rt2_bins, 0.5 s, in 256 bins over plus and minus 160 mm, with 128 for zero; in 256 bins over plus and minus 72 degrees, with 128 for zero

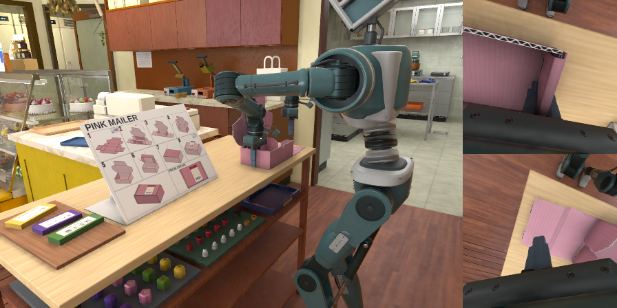R 402 -228 77, 0 0 -100, -55 83 0, 0. L 397 105 15, 1 1 -100, -1 100 1, 9. Base. Camera -247 1150 430, 56 -77 -29, -81 -58 -2

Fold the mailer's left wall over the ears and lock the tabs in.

0 128 94 89 128 128 74 255 128 128 128 128 128 128 241 128 128 128
